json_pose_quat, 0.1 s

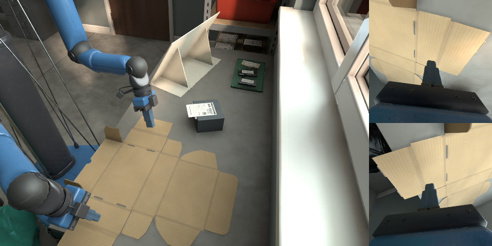R 574 -250 67, 21 31 -93, -18 95 27, 0. L 506 132 67, 30 -21 -93, -17 95 -27, 0. Base. Camera 939 -391 738, -34 62 -71, 88 48 0
{"right": {"position": [0.574, -0.250, 0.067], "rotation": [0.117, -0.072, 0.980, 0.147], "gripper": 0.000}, "left": {"position": [0.506, 0.132, 0.067], "rotation": [0.140, -0.103, 0.977, -0.124], "gripper": 0.000}, "base": [0.000, 0.000, 0.000]}

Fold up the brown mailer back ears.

{"right": {"position": [0.626, -0.252, 0.061], "rotation": [0.126, -0.078, 0.986, 0.075]}, "left": {"position": [0.555, 0.151, 0.062], "rotation": [0.137, -0.094, 0.985, -0.050]}}
